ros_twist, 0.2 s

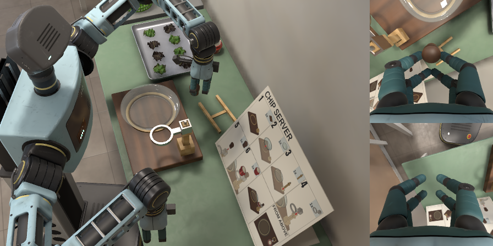R 362 -300 200, 0 0 -100, -12 99 0, 18, tips 19 -17 131, 19 17 131, -19 17 131, -19 -17 131. L 462 167 208, 0 0 -100, 16 99 0, 27, tips 18 21 130, 19 -22 131, -19 -7 126, -19 6 126. Base. Camera 455 -683 1200, -3 58 -81, 100 6 1

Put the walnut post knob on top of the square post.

right_twist: {linear: {x: 0.000, y: -0.002, z: -0.001}, angular: {x: 0.00, y: 0.00, z: 0.00}}
right_gripper: {position: 0.018}
right_thumb: {thumb_x: 0.000, thumb_y: 0.000, thumb_z: 0.000}
right_index: {index_x: 0.000, index_y: 0.000, index_z: 0.000}
right_middle: {middle_x: 0.000, middle_y: 0.000, middle_z: 0.000}
right_ring: {ring_x: 0.000, ring_y: 0.000, ring_z: 0.000}
left_twist: {linear: {x: -0.045, y: -0.230, z: 0.096}, angular: {x: 0.00, y: 0.00, z: 0.00}}
left_gripper: {position: 0.012}
left_thumb: {thumb_x: 0.000, thumb_y: 0.001, thumb_z: 0.005}
left_index: {index_x: 0.000, index_y: -0.010, index_z: 0.005}
left_middle: {middle_x: 0.000, middle_y: -0.007, middle_z: 0.006}
left_ring: {ring_x: 0.000, ring_y: 0.007, ring_z: 0.006}
cmd_vel: {linear: {x: 0.000, y: 0.000}, angular: {z: 0.00}}
